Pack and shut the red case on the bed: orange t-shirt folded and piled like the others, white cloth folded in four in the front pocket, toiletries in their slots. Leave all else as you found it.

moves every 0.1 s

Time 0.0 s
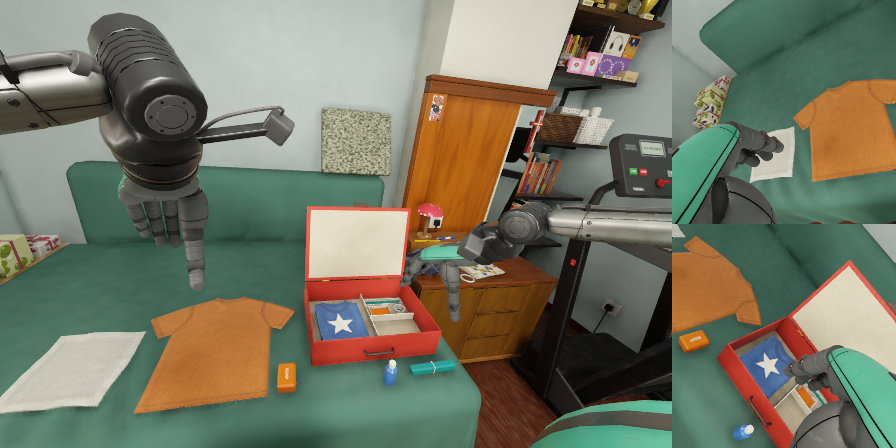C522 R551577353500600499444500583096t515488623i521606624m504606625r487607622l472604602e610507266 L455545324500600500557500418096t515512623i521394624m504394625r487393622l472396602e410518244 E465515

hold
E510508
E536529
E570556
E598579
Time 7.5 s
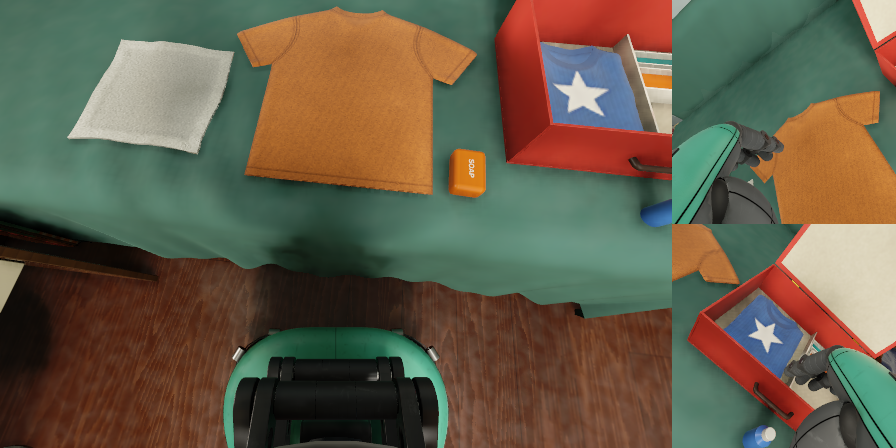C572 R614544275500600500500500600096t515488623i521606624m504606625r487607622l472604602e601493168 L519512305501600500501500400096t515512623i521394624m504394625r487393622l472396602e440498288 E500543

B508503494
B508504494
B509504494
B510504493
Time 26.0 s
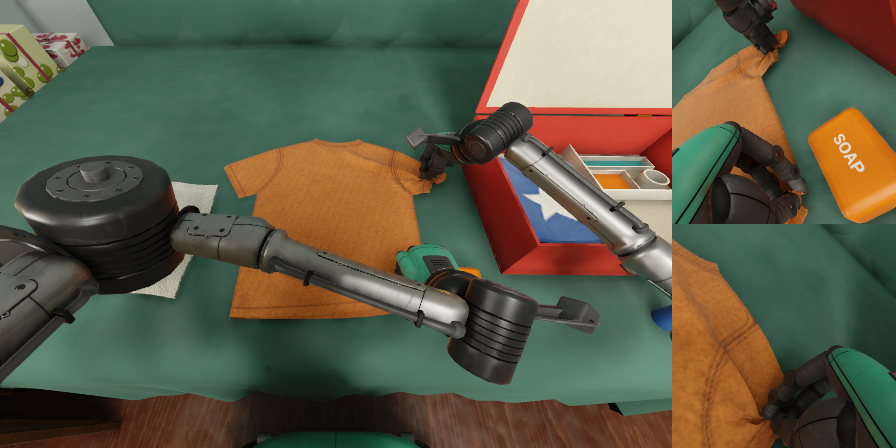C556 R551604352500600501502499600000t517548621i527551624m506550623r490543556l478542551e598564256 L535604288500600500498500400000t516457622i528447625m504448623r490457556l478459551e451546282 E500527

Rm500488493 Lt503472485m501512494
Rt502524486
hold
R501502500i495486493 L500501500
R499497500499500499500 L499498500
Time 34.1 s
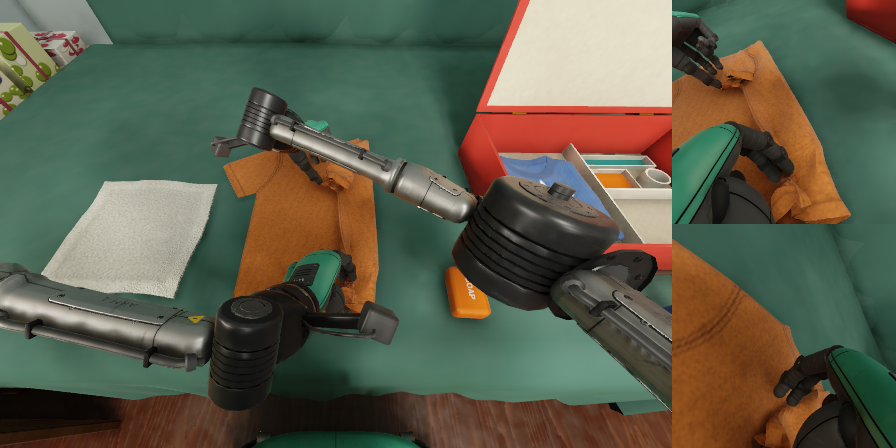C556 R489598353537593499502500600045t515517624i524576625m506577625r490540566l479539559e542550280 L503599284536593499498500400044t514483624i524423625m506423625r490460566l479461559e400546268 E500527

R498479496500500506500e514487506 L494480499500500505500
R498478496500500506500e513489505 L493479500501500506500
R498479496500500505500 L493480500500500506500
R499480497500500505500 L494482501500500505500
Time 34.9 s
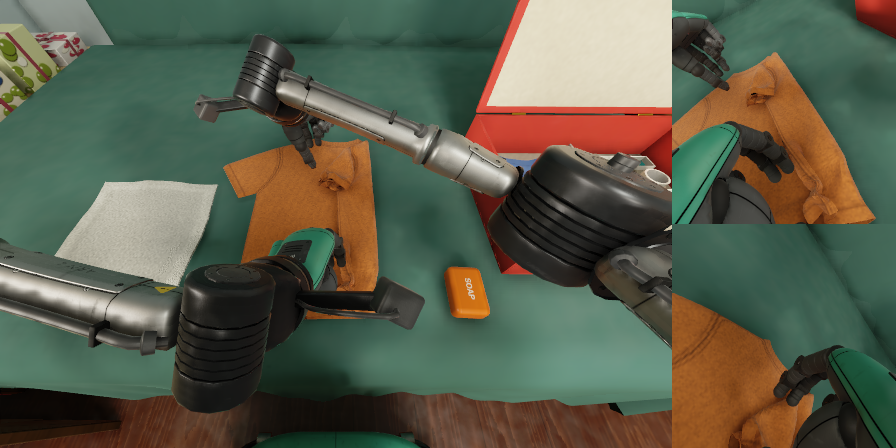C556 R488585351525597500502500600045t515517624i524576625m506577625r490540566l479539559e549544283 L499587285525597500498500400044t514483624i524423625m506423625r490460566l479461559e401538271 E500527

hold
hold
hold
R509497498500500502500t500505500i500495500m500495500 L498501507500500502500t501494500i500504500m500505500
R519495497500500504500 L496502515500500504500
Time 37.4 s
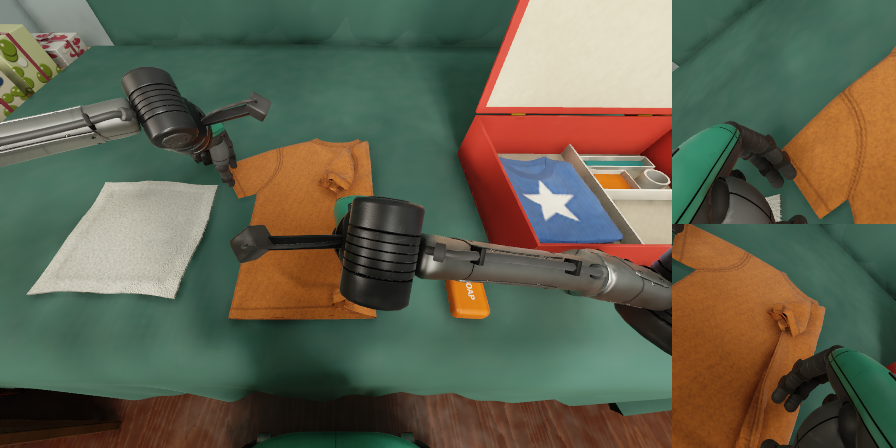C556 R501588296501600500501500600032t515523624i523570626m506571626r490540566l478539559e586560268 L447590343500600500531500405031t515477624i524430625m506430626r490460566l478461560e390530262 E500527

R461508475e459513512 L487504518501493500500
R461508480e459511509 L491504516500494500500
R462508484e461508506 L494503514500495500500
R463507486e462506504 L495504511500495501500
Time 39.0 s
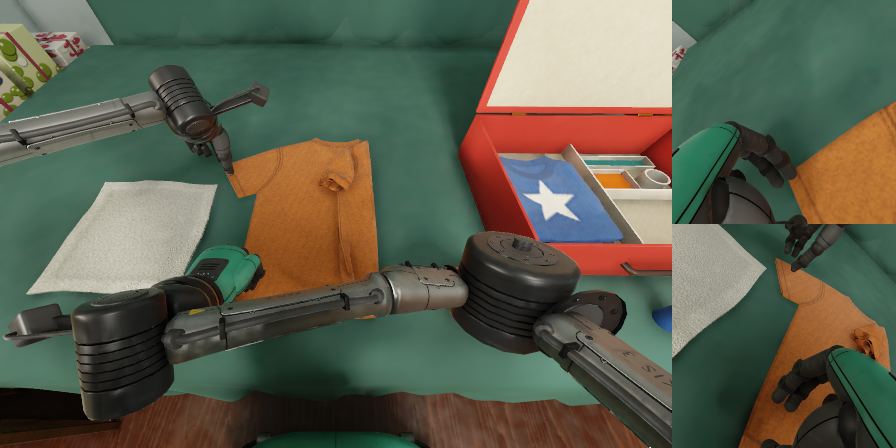C556 R460596283500600500502500600032t515523624i523570626m506571626r490540566l478539559e543563274 L442596354500600500546500411031t515477624i524430625m506430626r490460566l478461560e397533268 E500527

R500506499e501496503 L501506500
R501509500e502495503 L501509500
R501509500e502496503 L502511501
R500509500e501499501 L502510501
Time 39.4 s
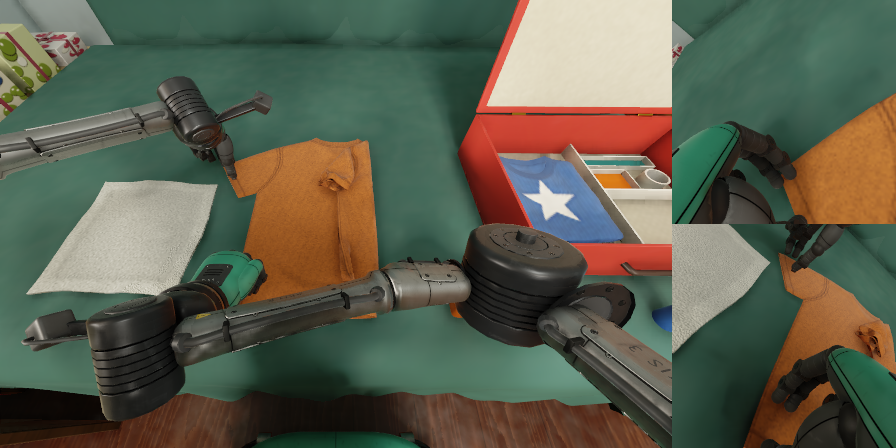C556 R460600283500600500502500600032t515523624i523570626m506571626r490540566l478539559e543561275 L442600354500600500546500411031t515477624i524430625m506430626r490460566l478461560e397534269 E500527

R500508500e501501499 L502509500
R500505499
L500501500
L500500500500499500500
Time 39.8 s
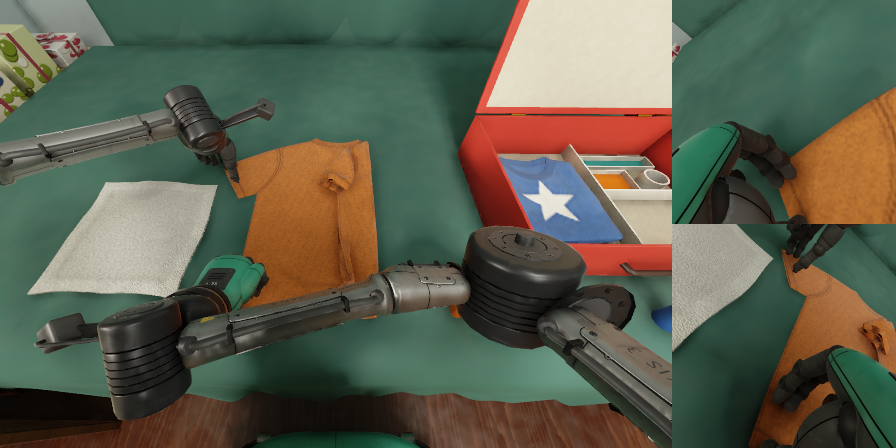C556 R460602283500600500502500600032t515523624i523570626m506571626r490540566l478539559e543562275 L442602355500600500546500411031t515477624i524430625m506430626r490460566l478461560e398535269 E500527

hold
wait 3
L500499500
L500498500
hold
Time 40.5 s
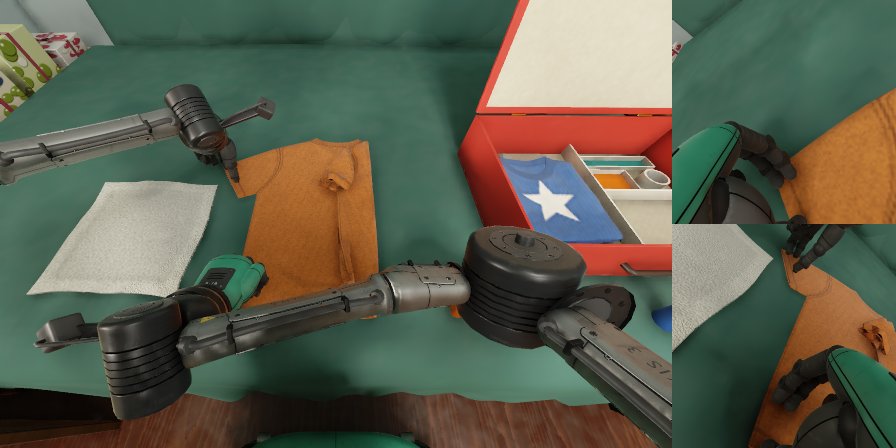C556 R460602283500600500502500600032t515523624i523570626m506571626r490540566l478539559e544562275 L442602355500600500546500411031t515477624i524430625m506430626r490460566l478461560e398535269 E500527

hold
hold
R500500500 L500501499
R500501500 L500502499
R500503500 L500503500
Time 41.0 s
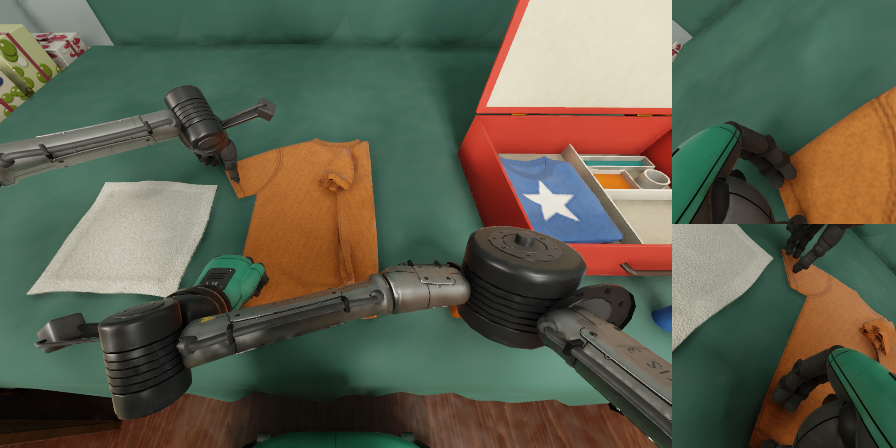C556 R460603283500600500501500600032t515523624i523570626m506571626r490540566l478539559e544562275 L442603355500600500546500411031t515477624i524430625m506430626r490460566l478461560e398536269 E500527

R500503500 L500503500
R500503500 L500503500
R500503500 L500503500
R501503500 L500503500
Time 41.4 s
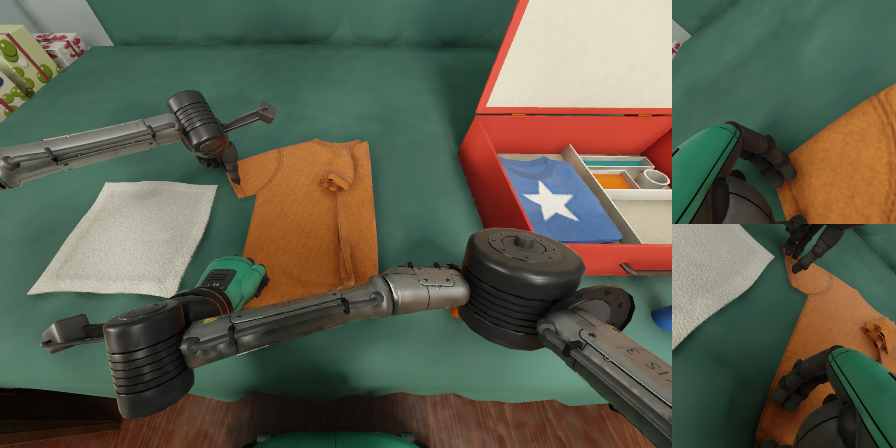C556 R460604283500600500502500600032t514523624i523570626m506570625r490540566l478539559e544563274 L442604355500600500546500411031t515477624i524430625m506430626r490460566l478461560e398536269 E500527

R501504500t501500500 L500503500
R500503500i501500499 L500504500
Li500499500
Lm500499500
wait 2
Ri500500501
Lt501500501
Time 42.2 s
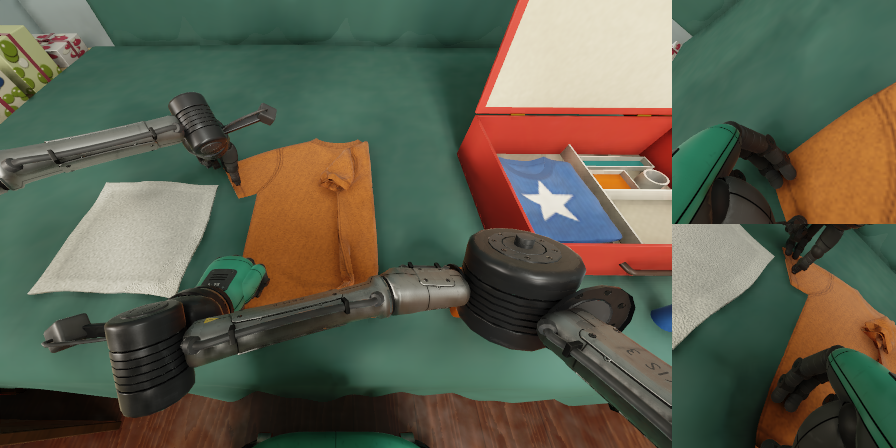C556 R460604283500600500501500600032t515523624i524570625m506571625r490540566l478539559e544563275 L442605355500600500547500411032t515477624i523430625m506430625r490460566l478461560e398537270 E500527

Li501498501m500499501
Rt501500501
Rt502500501 L500504500t501500500
Ri499500500
hold
Rt501502500i500498500m500497500 Lt500496499i500501500m500501500
Lt501492498i500503499m500503499r500500498l501500498
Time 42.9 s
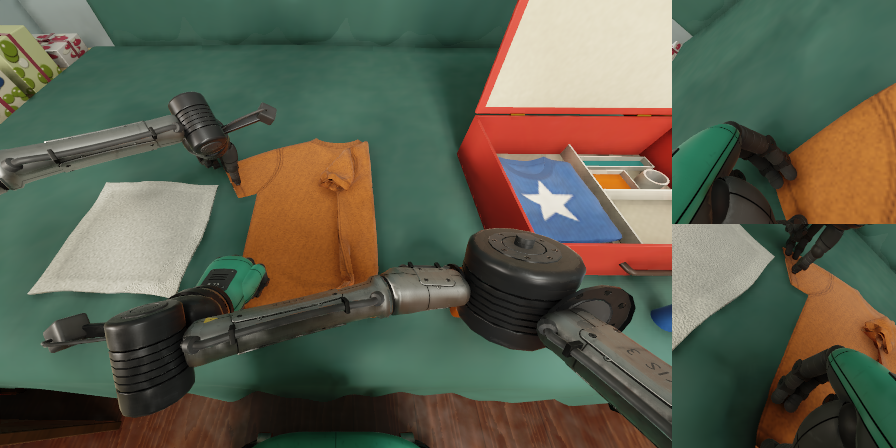C556 R460604283500600500501500600031t515524625i523570626m506570626r490540566l478539559e544563275 L442605355500600500547500412031t515476624i524431625m506430625r490460566l478461560e398537270 E500527

R500503501 Lt501489498i499505499m500504499r500500497
Rt501503499i500498499m500498499 L500503499r500500497l501500497
Rt501505499i500497499 Lt501490498i499507499m500505499r500500497
R500503501t501509498i500496499m500496499r500500499l501500499 L500503499t501488496i499509498m500507498r500500497l501500498
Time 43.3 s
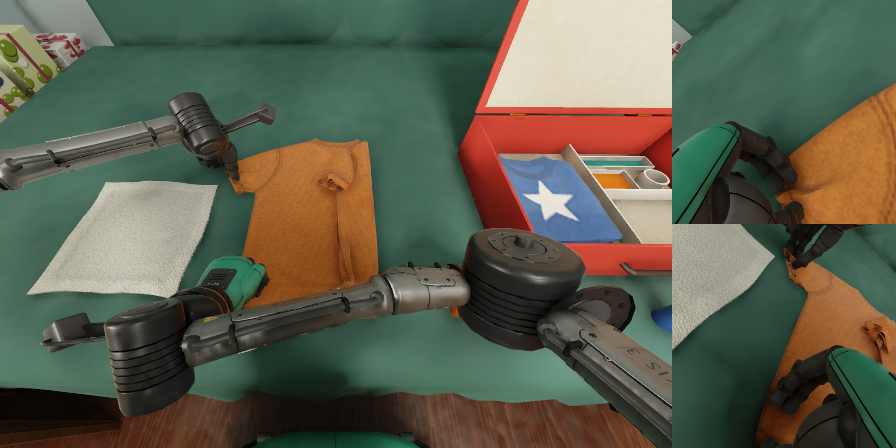C556 R460604283500600500501500600029t515524624i524567625m506568625r490540566l478539559e544563274 L442605355500600501547501411016t516466623i523434625m506435624r490460563l479461557e398537269 E500527

R501502502t501514497i499494499m500495499r500500497l501500497 L500504499t500491498i500507499m500505499r500500497l500500498
Rt502518495i499493498m500493497 Lt499498500i500503500r500500497l500500498
R500502501t501512497m500495498r500500497l501500497 L501503499t499504502m500499501l500500498
Rt500503500i500497500m500498500r500500497l501500498 Lt499505502r500499498l500499498
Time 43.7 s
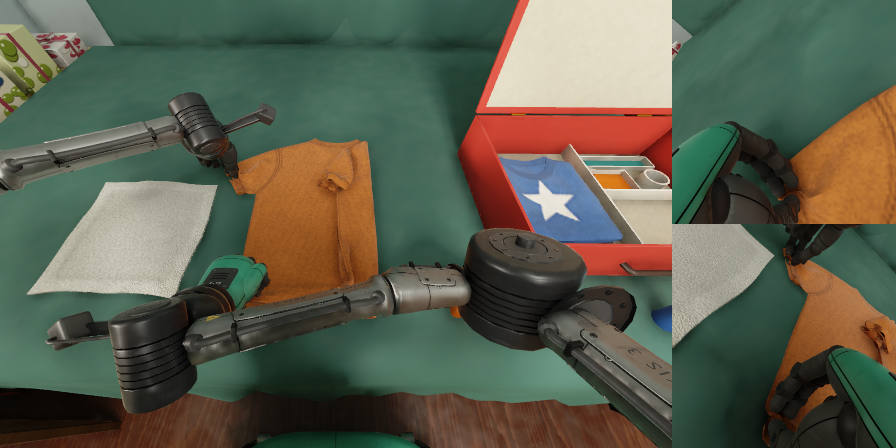C556 R460604284500600500502500600005t516541621i523560623m506561623r490540562l479539556e544563274 L442605355500600501547501412006t516460622i523439624m506439623r490460559l479460554e398537269 E500527

R499502499t500496502i500501501m500501501l500500498 L501504499t499505502i500500501m500499501
Rt500495502m500501501r500500497l500500498 Lt500504502i501499501r500498500l500499500
Rt500495502m500501501l500501498 Lt500504501m500499501r500499501l500500501
R500503500t500496501i501501501r500501499l500501499 Lt500503501r500500502l500500502
Rt500496501m500501501l500501500
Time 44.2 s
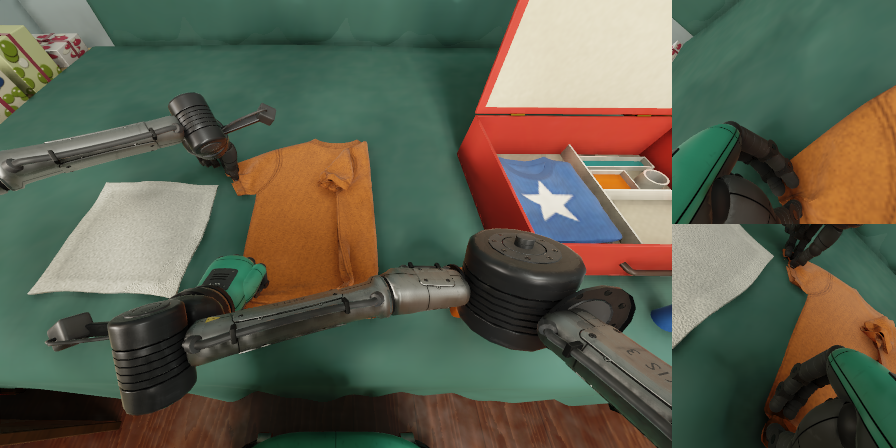C556 R460604284500600501502499600009t516537622i523561624m506562624r490540559l479540553e544563274 L442605355500600501547501412009t516464623i523440625m506438624r490459559l478459554e398537269 E500527

Rt500495501i501502501r500500503l500500503 Lt500504501i500498501m500498501r500501504l500500502
R500503501i500503501m500502501r500499507l500499506 Lm500499501r500501504
Rt500501500i500501500m500500501r500500505l500499504 Lt500505501r500500504l500500502
Rt500506499i500499500m500498500r499501499l500500499 Li501498501r500500502
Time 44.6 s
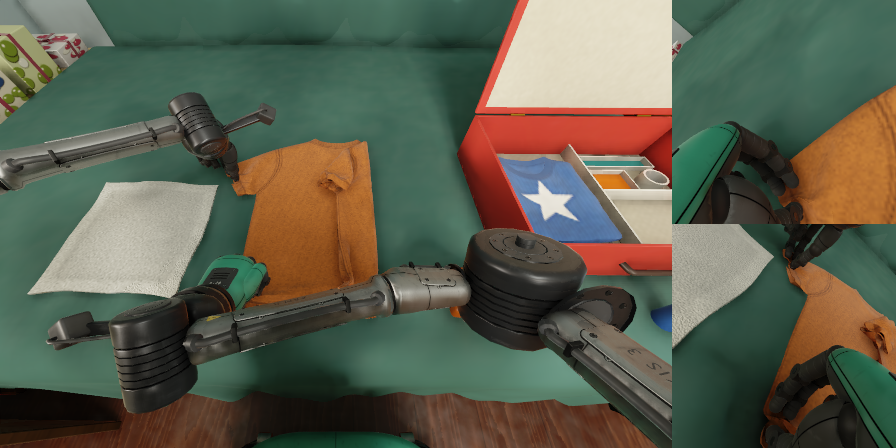C556 R460604284500600501502499600010t516535623i523560624m506561624r490540565l479539558e544563275 L442605355500600501547501412012t515466623i523439625m506438625r490460564l478460557e398537270 E500527

R500503501t500508498i500498499m500498499r500500497 Lt499505501m500499501r500500502l500500502
Rt501513496i499495499m500495498r500500497 L501504499t500501500i501499500l501501503
R500503501t502513495i499494498m499493498r500500497l501501498 Lt500494498i500502499m500502499r500500499l501501501
Rl501501498 Lt501488497i499505499m500505498r500500497l501500498
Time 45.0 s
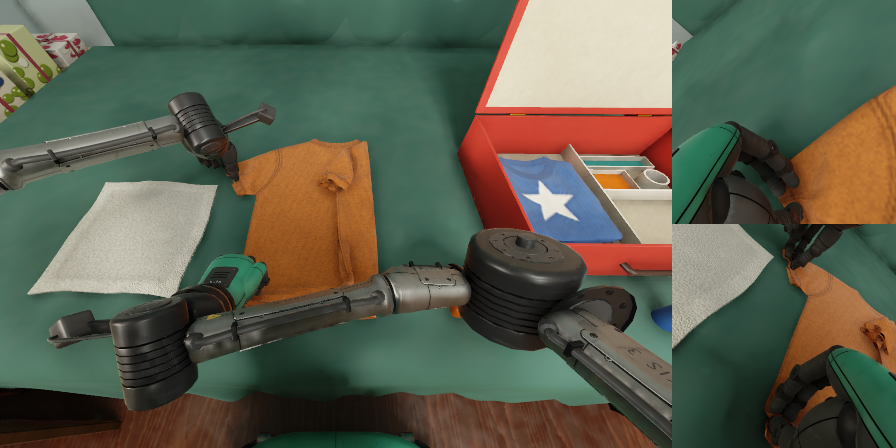C556 R460604285500600501502499600000t516543621i523558624m506558623r490541560l479540555e544563274 L442605355500600500547501412009t515464623i523440625m506439624r490460565l479460559e398537269 E500527

Rt501508497i500495499m500496499r500500497l501501498 Lt501486495i499507498m500506497
R500503500t502513495i499493498m500494498r500501497l500500498 Lt502482493i499510497m499509497r500500497l500500498
R500503501i499492498l500500498 Lt502485493i499510496m499508497r500500497l500500498
R500503501t503520491i498489496m499490496l500501498 Lt502483492i498511496m499509496l500500498
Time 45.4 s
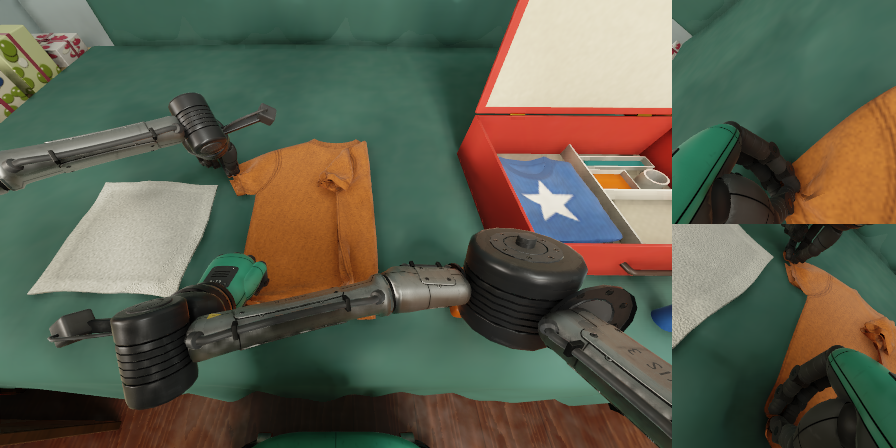C556 R460604285500600501501499600000t516544621i523557624m506556623r490541557l479541552e544563275 L442605355500600500547500412000t516450618i523444624m505448621r491460561l479460555e398537269 E500527

Ri499489496r499501499 L501504499i498511496m500507497r500500497l501499498
R500503501t503519491l500501499 Lt502488494l500499498
Rt502518492r500501499 Lt502490495i498511496m500505498r500499497l500499498
Rt503523488i498486495m500490495r500501499 Lt502485492i498513495m500507497l500500498
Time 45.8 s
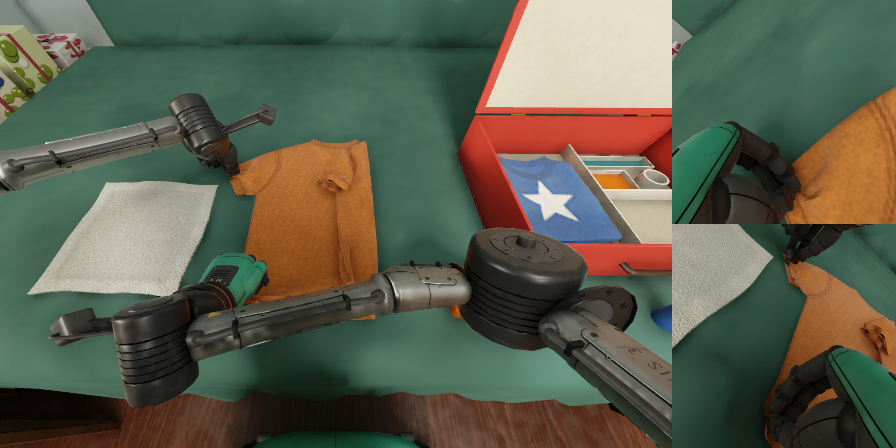C556 R460604285500600500501500600000t516544621i523557624m505555623r490542556l478542551e544563275 L442605355500600501547501412000t516449618i523444624m506449621r491459558l479459553e398537270 E500527

R500503501t503524488m500489495 L501505499t502483491i497514494m500508496l500499498
Rt503525487m500489494 Li497514494r499499499
R500503501i497485494 Lt502482491i497515494m499508496
Rt503526486m501489494 L500505499r499499499
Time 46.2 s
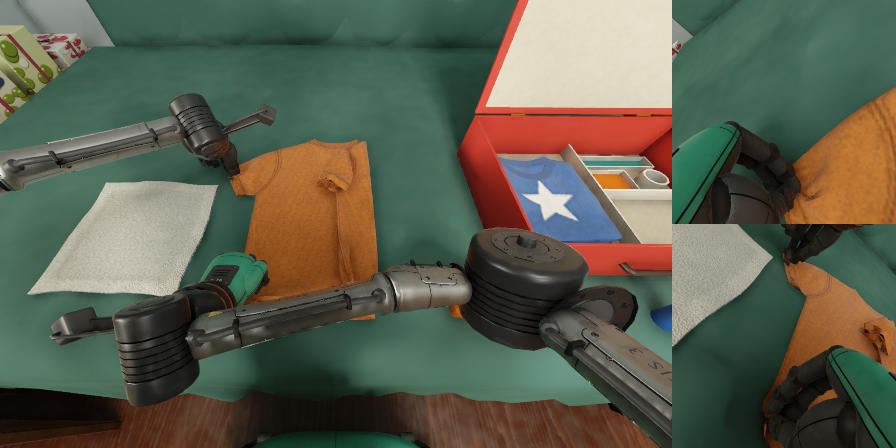C556 R460604285500600501501499600000t517544622i525556624m505553623r490543556l478542551e544563275 L442605355500600501547501412000t517449619i524445624m507449622r490459557l478458551e399537270 E500527

Ri496485494 Lt502482490m498509496r500498499
R499502501 Lt502481490i496515494
Rt502527486i496485494
R500503501m497489494 Lt503482490i496515494m501507496
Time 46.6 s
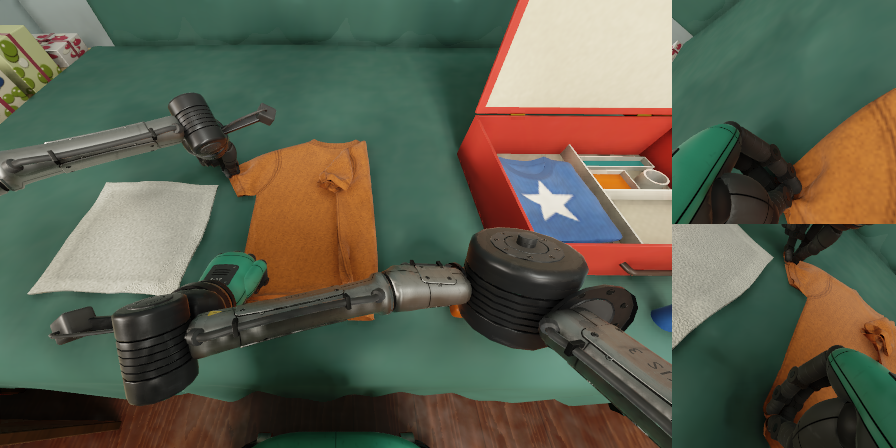C556 R460604285500600500501500600000t518544622i524556625m508553623r490543556l478542551e544563275 L442605355500600501547501412000t515447619i524446625m504452621r490457556l478458551e398537269 E500527

Ri496484494 Li496516493m501507496
R500500501m497488494 L500501501500500500500t499509505i500503501m502497504r500503510l501503509
Ri496484493 Lm501498504
R500501500t503528485i497483493 Lt499506504i501505500m501499503
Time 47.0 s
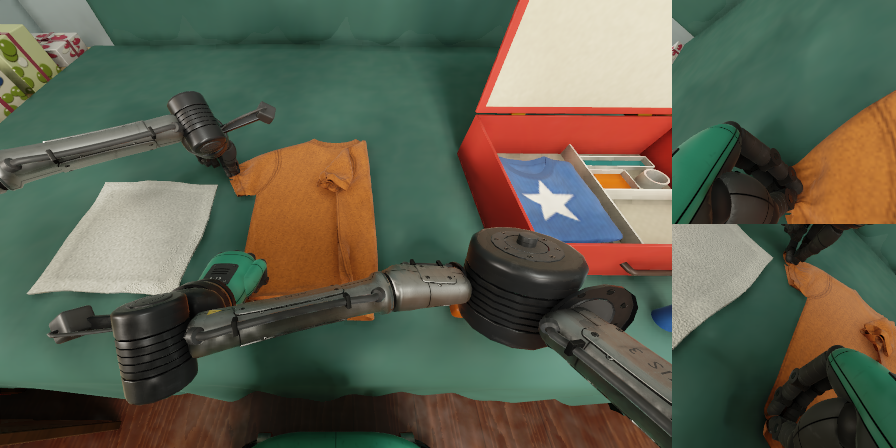C556 R460604285500600500501500600000t516544622i522556625m505553623r490543556l478542551e544563275 L442604355500600501547501412000t516451622i524446626m506452623r490460564l479461558e398537269 E500527

R500501500 Lt499502502i500507498m501501502
hold
Lt499495497i497509497m500503498r500500499l500500499
Rm500488493 Lt501481490i494515494m499508494r500500497l500500497
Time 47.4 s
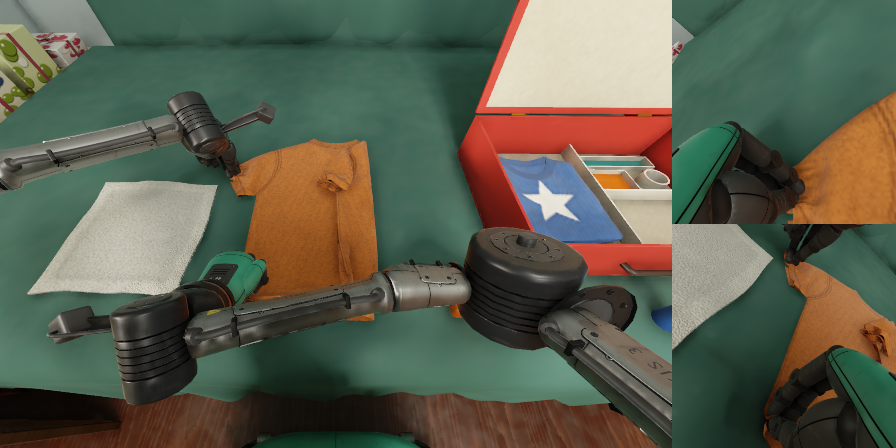C556 R460604285500600500501500600000t516544622i522556625m505552623r490543556l478542551e544563275 L442604355500600501547501412000t517452623i525447626m506454624r490460565l479461559e398537269 E500527

Lt503470482i493521490m498514490
Lr500500497l501500497
Lt503472484i495522490m499512492r500500497l501499497
hold
L500502498r500500497l500500498
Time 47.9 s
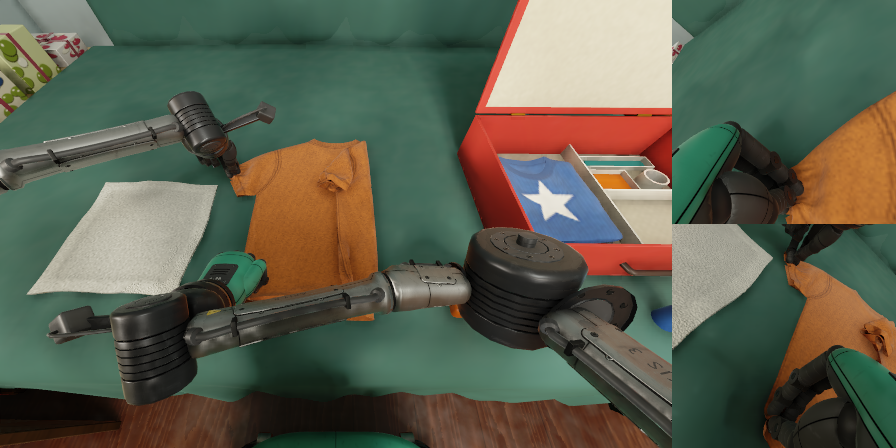C556 R460604285500600500501500600000t516544622i522556625m506552623r490543556l478542551e544563275 L442604356500600501547501412000t516449622i524447626m505456623r490460561l479460555e399537269 E500527

L500499498l500500498
L501496498r500499497l500500498
L502494499l500499498
L502492499t503474485i494520491m499510493
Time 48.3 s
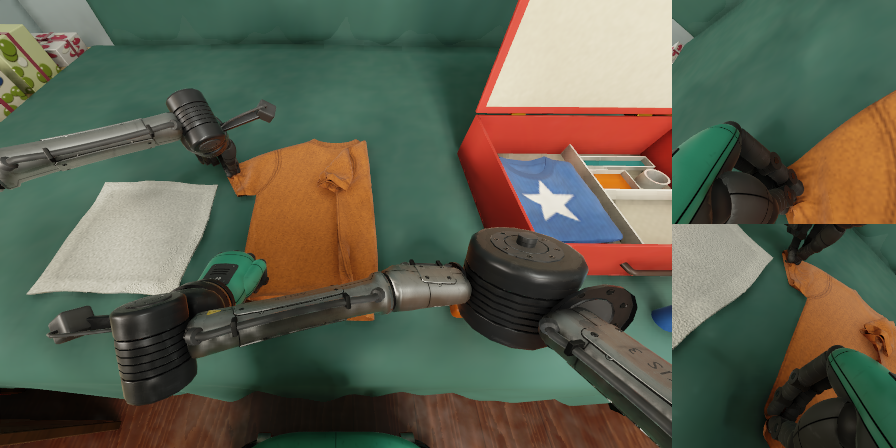C556 R460604285500600500501500600000t516544622i522556625m506552623r490543556l478542551e544563274 L443603355500600501547501412000t516449622i524447626m505456623r490459558l479460553e398536269 E500527

L501493498t501489493i498506497m500499498r500500502l500500501
L501495498t499517502i500489500m501481503r500501504
L502498498t499533503i500475500m501471503r500501508l500500505
L502500499t499533504i500481500m501475503l500501504
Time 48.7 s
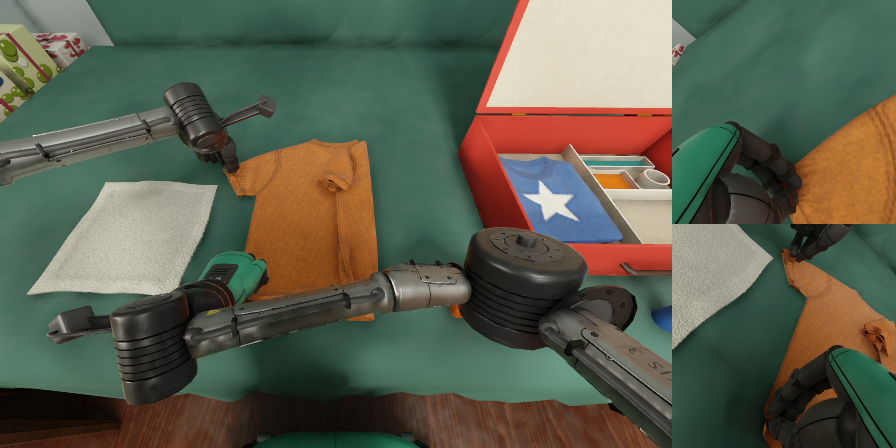C556 R460604285500600500501500600000t516544622i522556625m506552623r490543556l478542551e544563274 L443601354500600501547501412000t517453621i525442626m506447623r490460560l478460554e398536269 E500527

L502500499500501500500t499523501i499485499m500482501r500499503
L502500498r500499501l500500502
L502500498499501500500l500500502
L502501498499501500500
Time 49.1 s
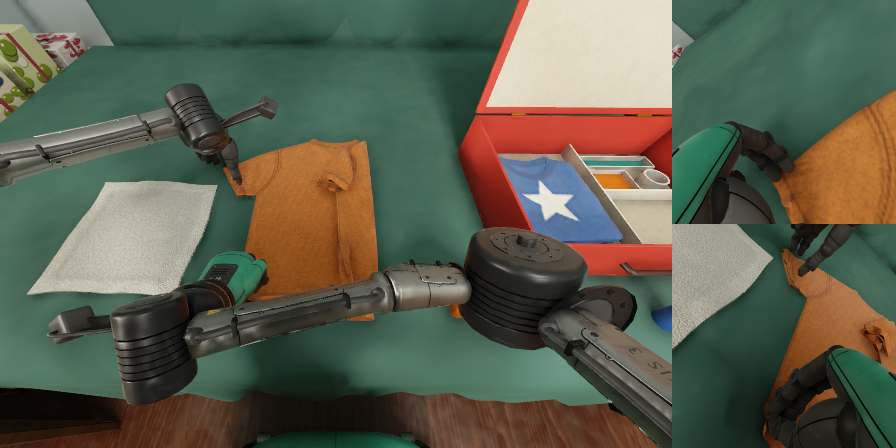C556 R460604285500600500501500600000t516544622i522556625m506552623r490543556l478542551e544563274 L444601353500600500546500411047t515484624i524422625m506422625r490459565l478460558e398536269 E500527

L502501499500502500500
L502501499500502500500l501500501
L502501499
L503501498499502500500
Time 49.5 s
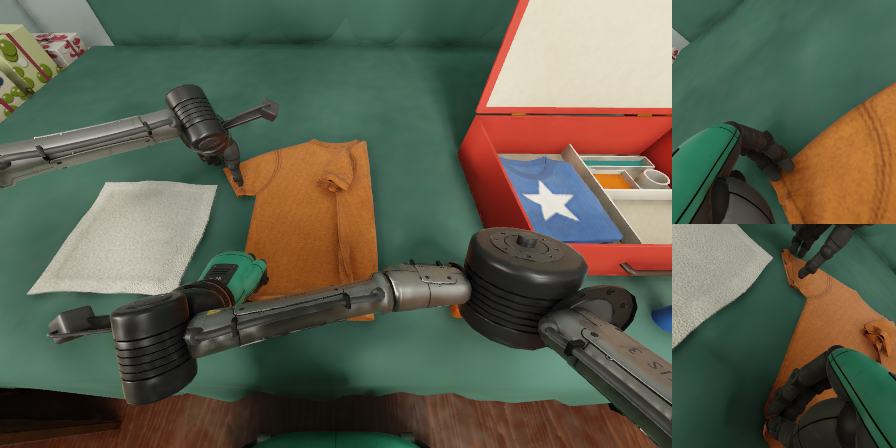C556 R460604285500600500501500600000t516544622i522556625m506552623r490543556l478542551e544563274 L445601353500600500544500410048t515485624i524422625m506422625r490459566l479461560e398536269 E500527

hold
L501500499500502500500
hold
hold
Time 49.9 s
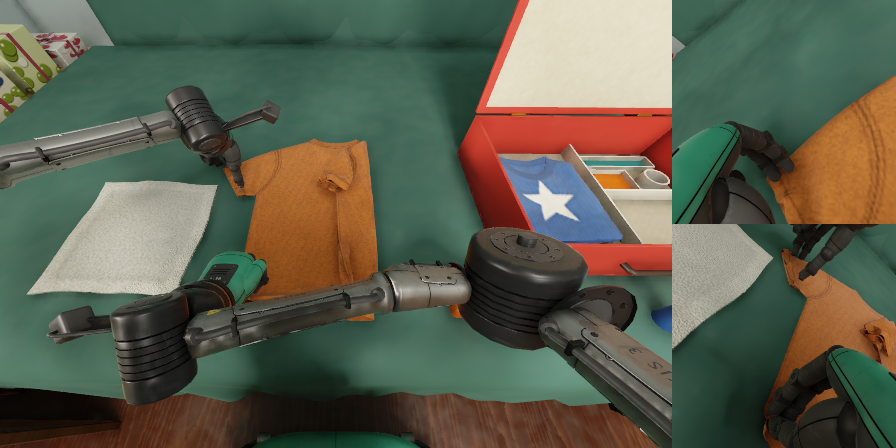C556 R460604285500600500501500600000t516544622i522556625m506552623r490543556l478542551e544563274 L445601353500600500541500409048t515485624i524422625m506422625r490459566l479461560e397536268 E500527

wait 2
L500501500
L500502500
L500503500
L500503500
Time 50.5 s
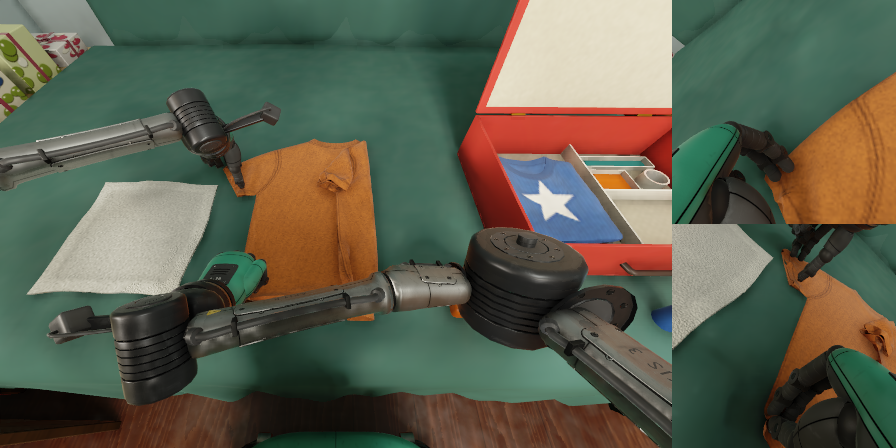C556 R460604285500600500501500600000t516544622i522556625m506552623r490543556l478542551e544563274 L445602353500600500541500409048t515485624i524422625m506422625r490459566l479461560e398536269 E500527

L500504500
L500504500
L500504500
L500503500
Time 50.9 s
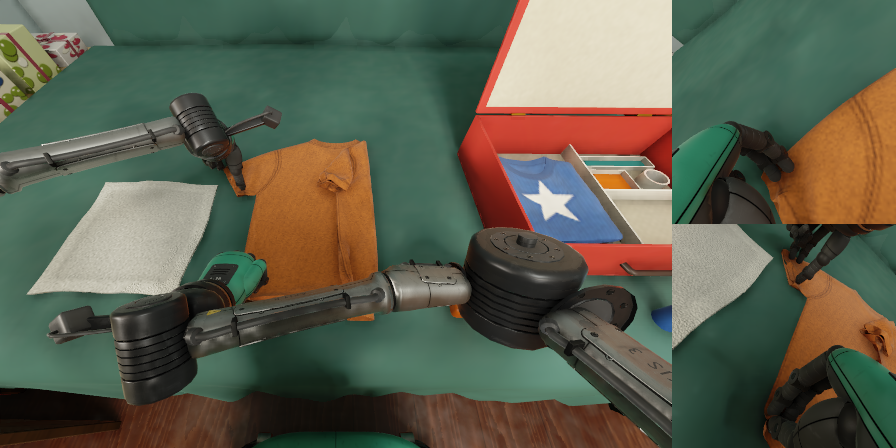C556 R460604285500600500501500600000t516544622i522556625m506552623r490543556l478542551e544563274 L446604353500600500541500409048t515485624i524422625m506422625r490459566l479461560e398537269 E500527

L500503500
L500504500
L500504499
L500505499
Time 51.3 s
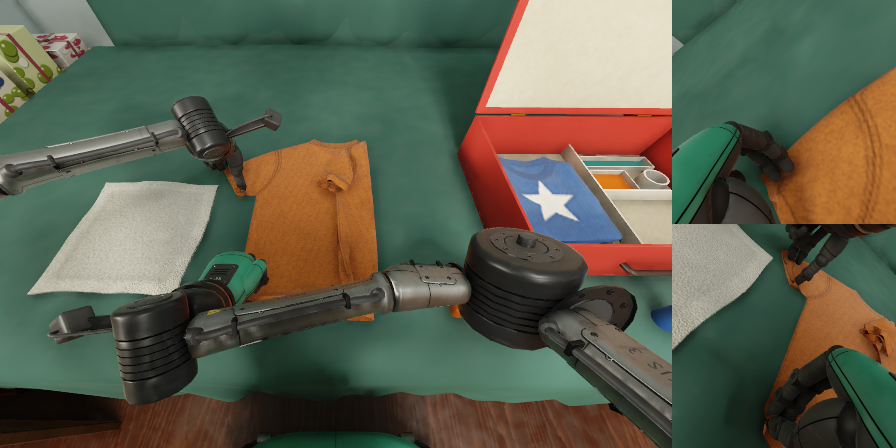C556 R460604285500600500501500600000t516544622i522556625m506553623r490543556l478542551e544563275 L446605353500600500541500409048t515485624i524422625m506422625r490459566l479461560e398537269 E500527

Li500499500
hold
Lm500499500
L500504500
hold
Lm501499500
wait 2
Lm500499501
Lt500497500i500501500m500501500
Lt501493499i500503500m500502500l500500499
Lt501486498i499506499m500506499r500500497l500500497
